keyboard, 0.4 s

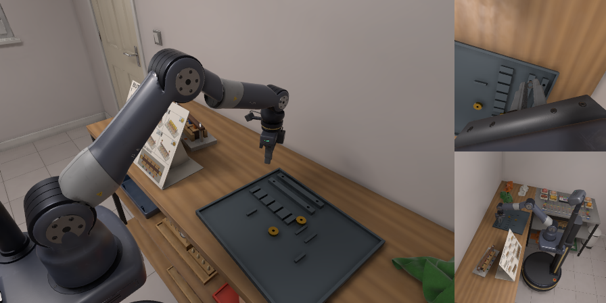R 141 536 732, 1 100 0, 34 0 94, 14. Base. Camera 649, 0 57 82, 100 0 0

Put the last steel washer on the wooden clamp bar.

> a76 r18 w76 q2 x3
